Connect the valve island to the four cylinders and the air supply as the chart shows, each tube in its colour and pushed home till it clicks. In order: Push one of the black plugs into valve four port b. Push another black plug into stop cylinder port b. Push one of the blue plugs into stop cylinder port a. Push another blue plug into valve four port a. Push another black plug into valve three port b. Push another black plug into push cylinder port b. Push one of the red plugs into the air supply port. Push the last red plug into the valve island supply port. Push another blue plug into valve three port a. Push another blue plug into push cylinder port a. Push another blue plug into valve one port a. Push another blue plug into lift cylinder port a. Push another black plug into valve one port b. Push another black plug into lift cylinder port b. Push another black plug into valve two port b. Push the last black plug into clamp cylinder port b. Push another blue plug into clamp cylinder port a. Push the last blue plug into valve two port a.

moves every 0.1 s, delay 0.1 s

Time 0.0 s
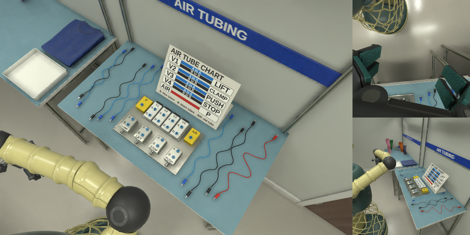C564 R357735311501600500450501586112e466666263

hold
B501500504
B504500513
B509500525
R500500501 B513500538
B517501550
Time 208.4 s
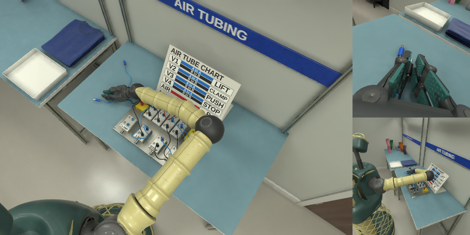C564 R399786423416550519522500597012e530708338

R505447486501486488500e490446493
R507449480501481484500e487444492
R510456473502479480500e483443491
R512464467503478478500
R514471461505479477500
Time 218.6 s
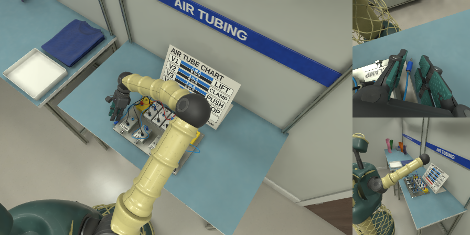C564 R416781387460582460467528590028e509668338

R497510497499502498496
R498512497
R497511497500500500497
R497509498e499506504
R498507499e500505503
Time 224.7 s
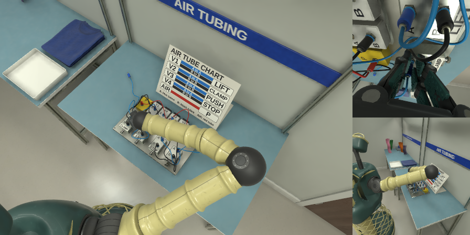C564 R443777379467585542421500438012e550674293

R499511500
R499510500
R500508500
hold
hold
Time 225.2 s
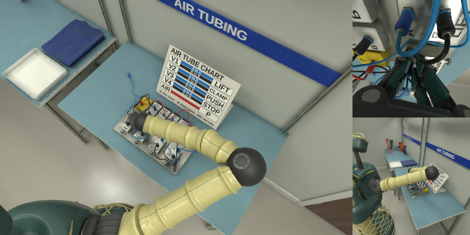C564 R443778379466584543421500438012e551676293

hold
hold
hold
R499504500
R499500500498500499514
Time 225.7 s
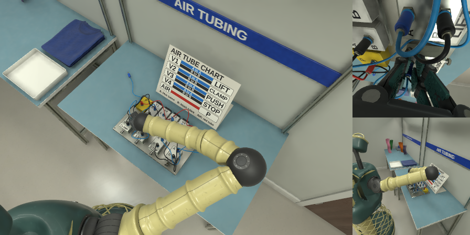C564 R443778379466584543421500438012e551676293

R499499500498500499510
hold
hold
R500499500
R501494499
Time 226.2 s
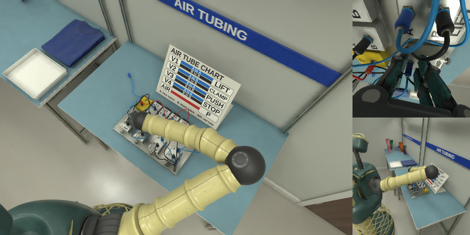C564 R443778379467585541421500438022e550674293

R501485498
R501467497499500503500e508498479
R502451497497500506500e513502470
R501442499494503508500e513504472
R498440502491506510500e508503481
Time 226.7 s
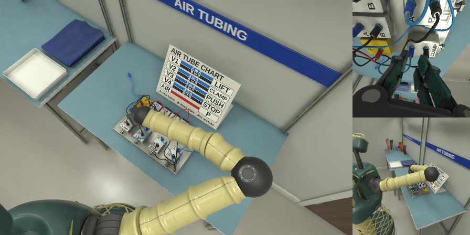C564 R444761377462584539421493439022e553673285

R496442505486510511500e499494491
R495444507482514511500e493485498
R495453508479519509500e486478505
R496463509477522508500e482475510
R496473511476524508500e481476512
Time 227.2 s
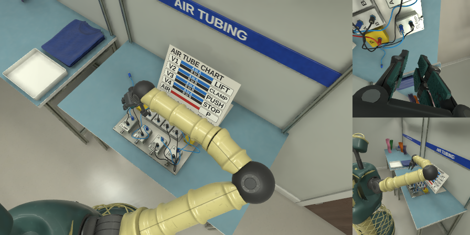C564 R442731381455586523412461474022e550665281

R496480513477524508500e482480513
R496486515478525508500e484484514
R496490518479526509500
R494495521481527510500
R492498523483527511500
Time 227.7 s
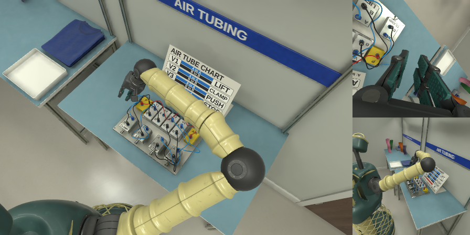C564 R440724390448585511422448535022e541656288

R491500527484528511500
R489501530485528511500e486493516
R487503533486529511500e484493517
R486505535487529511500e481490517
R486507536488530511500e479489518
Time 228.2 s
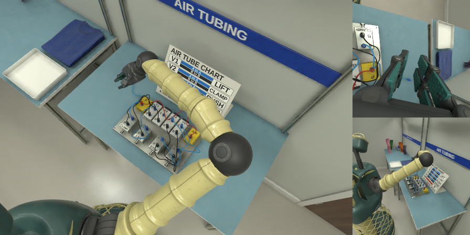C564 R435725407438577518465453581022e532651298

R485509537489530511500e479490518
R486510538490530512500e478491519
R487513538491530512500e478493519
R488516538492530513500e478495520
R488519537494530514500e478497521
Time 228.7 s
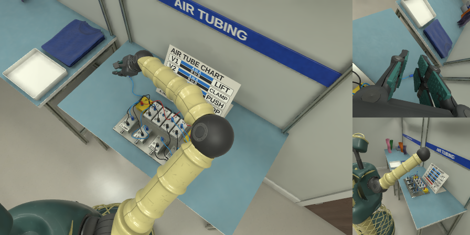C564 R428732428438568539524470592022e519647309

R490523536495530514500e479500523
R492528535496530514500
R496534534498530514500
R499541532500529513515
R501547528501526512500
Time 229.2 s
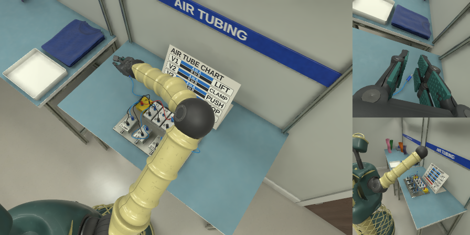C564 R425746445448558563571488569022e511649321

R503552525501523510500
R505553520501518508500e501542532
R504550516502513505500e502542528
R502539511502508503500
R501529507501505501500
